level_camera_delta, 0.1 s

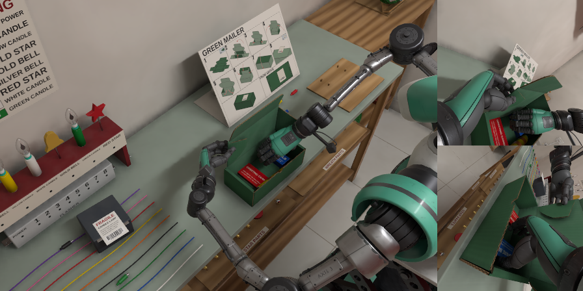R 185 1101 885, -21 90 37, -80 6 -60, 69, tips 15 5 124, 21 89 125, 4 89 125, -13 90 122, -28 90 109. L 33 974 809, 79 15 59, 60 4 -80, 0, tips 15 -42 124, 22 -57 125, 4 -56 121, -12 -56 119, -27 -57 109. Base. Camera 1142, 0 76 64, 100 0 0

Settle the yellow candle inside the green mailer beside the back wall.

R500509500500500500501t500500500i500500500m500500500r500500500l500501500 L500502500500500500500t504471486i498515494m501507496r500503499l500499500 B500500500
